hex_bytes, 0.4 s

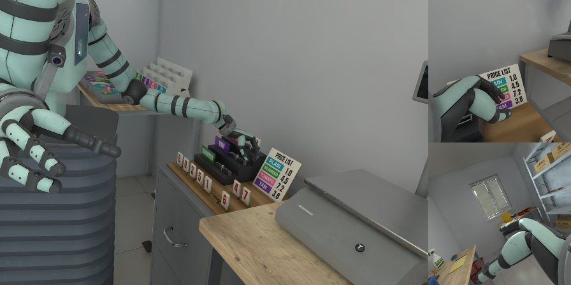R -104 138 298, 94 23 -25, -22 -16 -96, 81, tips 13 -10 103, 18 89 104, 3 90 105. L 174 427 1078, 33 81 -49, -85 2 -53, 20, tips 12 -23 104, 18 -56 105, 3 -56 105. Base. Camera 1276, 4 34 94, 99 -11 0

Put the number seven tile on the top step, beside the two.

7FD805800800800800000800800800800800800800800800872A24AE67B381581CBE8800800800800800800800800800800800800
